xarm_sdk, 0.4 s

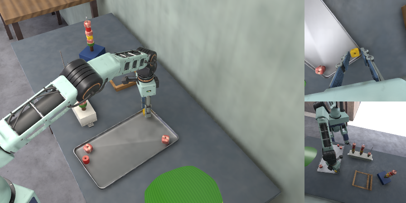R 653 -238 36, -1 0 -100, 83 56 -1, 42. Base. Camera -187 -550 1042, 65 22 -73, 33 -95 1
arm.set_servo_cartesian([652.7, -238.3, 36.0, -179.6, 0.0, 124.2])
arm.set_gripper_position(257)
base.move(0.0, 0.0, 0.0)

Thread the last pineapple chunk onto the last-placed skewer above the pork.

arm.set_servo_cartesian([652.9, -238.3, 36.4, -179.6, 0.0, 124.2])
arm.set_gripper_position(134)
base.move(0.1, 0.2, 0.0)
